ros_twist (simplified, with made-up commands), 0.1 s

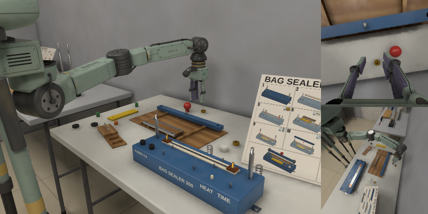R 910 -58 90, 0 0 -100, 19 98 0, 45. Base. Camera -7 -794 462, 64 70 -33, 73 -68 -4

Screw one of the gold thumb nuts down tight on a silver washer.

twist: {linear: {x: 0.000, y: 0.000, z: 0.000}, angular: {x: 0.00, y: 0.00, z: 0.00}}
gripper: {position: 0.045}
cmd_vel: {linear: {x: 0.159, y: 0.013}, angular: {z: 0.00}}
